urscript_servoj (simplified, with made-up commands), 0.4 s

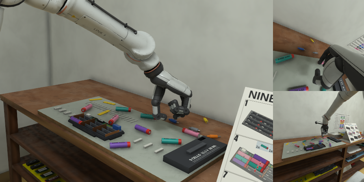R joints 15 20 98 -33 33 26, 706 -192 62, -1 -2 -100, 85 -53 0, 10, tips 24 44 155, 25 89 157, 9 62 105, -14 57 93, -30 55 84. Torso joints 372. Base. Camera -110 -701 437, 74 61 -28, 64 -76 5
servoj([0.2531, 0.3501, 1.7085, -0.5694, 0.5744, 0.4604])
rq_move(236)
set_thumb([0.024, 0.044, 0.155])
set_index([0.025, 0.089, 0.157])
set_middle([0.009, 0.062, 0.105])
set_ring([-0.014, 0.057, 0.093])
set_little([-0.030, 0.055, 0.084])
set_torso([0.372])
set_base([0.000, 0.000, 0.0000])

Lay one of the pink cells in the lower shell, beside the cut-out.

servoj([0.3665, 0.4157, 1.6197, -0.0221, 0.5088, -0.3042])
rq_move(237)
set_index([0.025, 0.090, 0.157])
set_middle([0.009, 0.062, 0.104])
set_base([0.000, 0.000, -0.0002])
